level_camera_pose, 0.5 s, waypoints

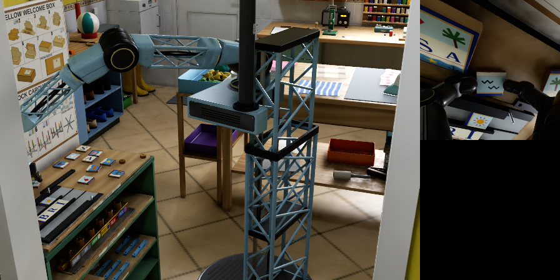R -684 957 1680, -1 100 8, -4 -8 100, 42, tips 0 -33 158, 30 123 158, 0 32 160, -30 124 158. Base. Camera 978, 0 40 92, 100 1 0
R329739670499600508496492600042t500500500i500500500m500500500r500500500 B500500500

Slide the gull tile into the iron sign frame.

R330733670499600508490492599026t500502499i500491507m500497499r500490508
